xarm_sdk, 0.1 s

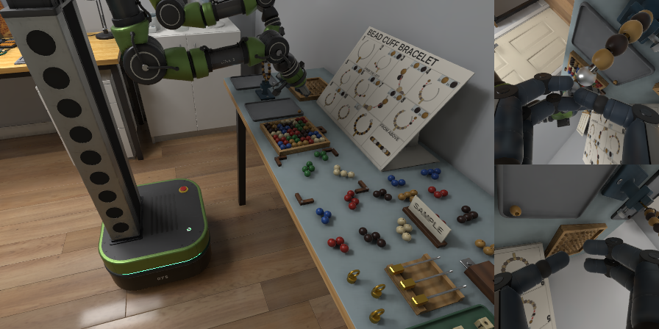R 597 -117 886, 36 66 -65, -58 71 40, 15, tips 0 -16 129, 12 15 131, -12 15 130. L 539 -17 942, -35 -73 -59, 76 14 -63, 0, tips 0 6 126, 12 -12 130, -12 -1 126. Base. Camera 190 -990 1308, 20 75 -63, 97 -26 0
right.set_servo_cartesian([597.2, -116.7, 886.0, 148.6, 40.0, -162.3])
right.set_gripper_position(98)
right.move_thumb(0.0, -16.5, 129.0)
right.move_index(11.5, 15.5, 131.2)
right.move_middle(-11.5, 14.8, 130.1)
left.set_servo_cartesian([539.4, -17.3, 941.8, -133.1, 30.6, 129.2])
left.set_gripper_position(0)
left.move_thumb(0.0, 5.7, 125.5)
left.move_index(11.5, -11.9, 130.3)
left.move_middle(-11.5, -1.5, 126.4)
base.move(0.0, 0.0, 0.0)

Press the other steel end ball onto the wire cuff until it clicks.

right.set_servo_cartesian([597.3, -117.6, 885.8, 148.5, 40.0, -162.4])
right.set_gripper_position(96)
right.move_thumb(0.0, -16.0, 129.0)
right.move_index(11.5, 15.2, 131.1)
right.move_middle(-11.5, 14.7, 130.1)
left.set_servo_cartesian([537.3, -23.4, 938.3, -133.0, 30.4, 129.0])
left.set_gripper_position(4)
left.move_thumb(0.0, -2.1, 121.8)
left.move_index(11.5, 1.4, 125.1)
left.move_middle(-11.5, 0.6, 125.4)
base.move(0.1, 0.0, 0.0)
